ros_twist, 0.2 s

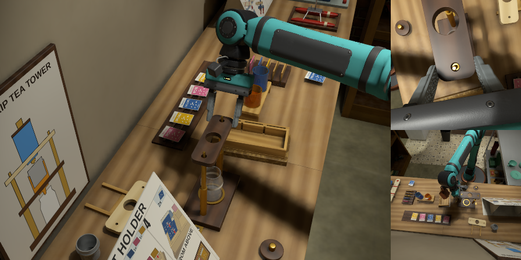R 573 317 231, -29 31 -91, 72 69 0, 55. Base. Camera -120 723 918, 67 -32 -67, -43 -90 0

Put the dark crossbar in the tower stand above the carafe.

twist: {linear: {x: 0.001, y: -0.001, z: -0.013}, angular: {x: 0.00, y: 0.00, z: 0.00}}
gripper: {position: 0.045}
cmd_vel: {linear: {x: 0.000, y: 0.000}, angular: {z: 0.00}}
